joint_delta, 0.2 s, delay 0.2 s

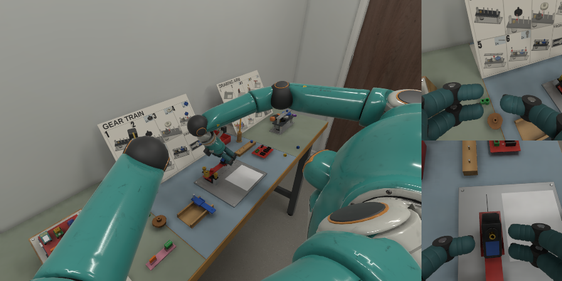R joints 102 21 -91 61 -94 105 61, 521 -104 75, -7 -55 -83, -100 4 6, 34, tips 0 -26 129, 12 25 131, -12 25 131. L joints 60 92 -40 127 -112 48 -49, 522 258 236, 70 -29 -65, -38 -92 0, 16, tips 0 17 130, 12 -16 131, -12 -16 130. Torso joints 465. Base. Camera 87 474 589, 57 -65 -51, -76 -65 -2

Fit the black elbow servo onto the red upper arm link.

R499499500499500499499487t500505500i500491500m500491500 L500499500500499500500501t500500500i500500500m500501500
